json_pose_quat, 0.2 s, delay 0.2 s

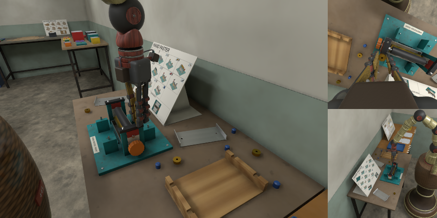R 481 97 141, 0 0 -100, -48 87 0, 23. Base. Camera 388 -384 433, 30 82 -49, 93 -36 -3
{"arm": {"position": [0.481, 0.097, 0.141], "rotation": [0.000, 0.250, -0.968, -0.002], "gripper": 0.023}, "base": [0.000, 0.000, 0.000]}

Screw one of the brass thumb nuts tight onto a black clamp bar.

{"arm": {"rotation": [0.001, 0.229, -0.973, -0.002], "gripper": 0.038}}
